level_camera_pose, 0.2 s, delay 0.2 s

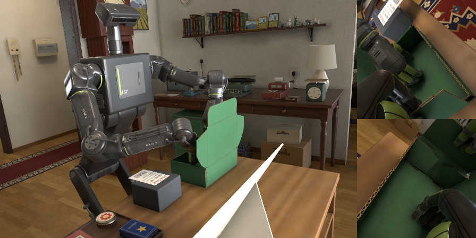R 47 472 1021, 0 100 1, 65 0 76, 47, tips 15 16 125, 21 78 125, 4 78 125, -12 78 121, -28 80 110. L 127 363 1143, 29 95 11, 56 -26 78, 0, tips 16 -36 125, 21 -50 125, 4 -51 124, -12 -51 122, -27 -52 110. Base. Camera 490, -2 25 97, 100 7 0
R512618505500600501565500576047t500500500i500500500m500500500r500500500l500500500 L532591536529595511556474578000t500500500i500500500m500500500r500500500l500500500 B500500500

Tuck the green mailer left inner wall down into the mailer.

R512621505500600501565499576032t495504500i500499499l501500499 L538590543526596508557478579026t499517499i501478499m500487500r500479501l500479500
